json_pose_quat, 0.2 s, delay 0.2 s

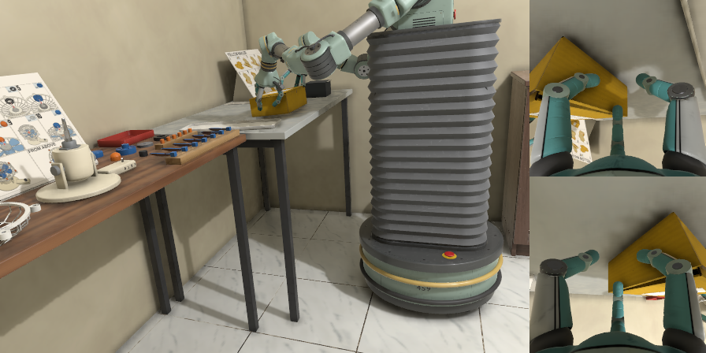R 601 -153 822, 33 32 -89, -12 95 29, 61, tips 0 -39 146, 34 20 147, -33 20 146. L 601 154 822, 32 -32 -89, 12 95 -29, 60, tips 0 38 147, 32 -19 146, -34 -20 146. Base. Camera -54 1654 1029, 40 -87 -30, -92 -39 -10
{"right": {"position": [0.601, -0.153, 0.822], "rotation": [0.174, -0.036, 0.972, 0.157], "gripper": 0.061, "thumb": [0.000, -0.039, 0.146], "index": [0.034, 0.020, 0.147], "middle": [-0.033, 0.020, 0.146]}, "left": {"position": [0.601, 0.154, 0.822], "rotation": [0.173, 0.036, 0.972, -0.156], "gripper": 0.060, "thumb": [0.000, 0.038, 0.147], "index": [0.032, -0.019, 0.146], "middle": [-0.034, -0.020, 0.146]}, "base": [0.000, 0.000, 0.000]}

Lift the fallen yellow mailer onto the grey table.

{"right": {"position": [0.601, -0.151, 0.820], "rotation": [0.172, -0.029, 0.971, 0.162], "gripper": 0.075, "index": [0.034, 0.040, 0.146], "middle": [-0.035, 0.030, 0.147]}, "left": {"position": [0.601, 0.161, 0.826], "rotation": [0.171, 0.027, 0.971, -0.162], "gripper": 0.073, "index": [0.033, -0.040, 0.146], "middle": [-0.034, -0.028, 0.148]}}
